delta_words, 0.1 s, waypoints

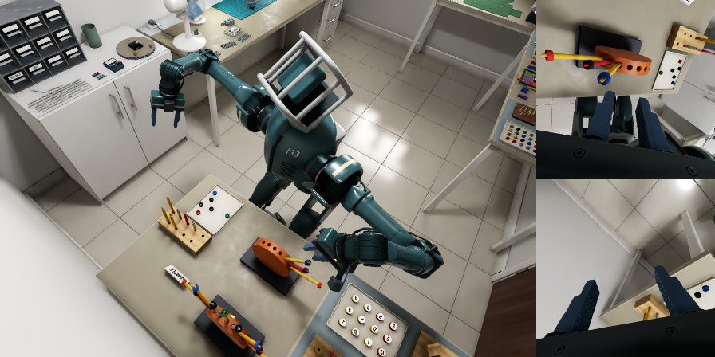R -336 796 809, -27 94 -21, 90 32 28, 67. L 170 746 297, -41 86 30, -70 -50 51, 27. Base. Camera 1036, 5 81 58, 100 -7 0

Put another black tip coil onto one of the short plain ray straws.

R down 1 tipnear 1 L left 60 down 20 away 60 tipnear 4 tipright 5 B500500500
